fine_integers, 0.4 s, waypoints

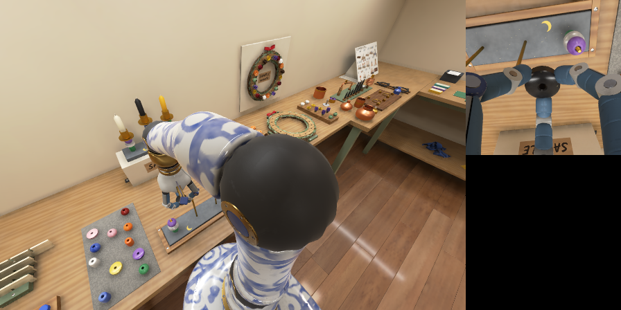R 363 41 179, 1 1 -100, 61 80 1, 28, tips 0 -21 146, 17 11 146, -21 13 146. Base. Camera 6 101 682, 58 -43 -69, -60 -80 0
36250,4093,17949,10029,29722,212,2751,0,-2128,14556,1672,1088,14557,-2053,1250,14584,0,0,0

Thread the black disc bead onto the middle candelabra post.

36920,693,19622,8087,30317,66,1264,0,541,13026,-1316,-826,12311,1239,-868,12186,-13,3,0
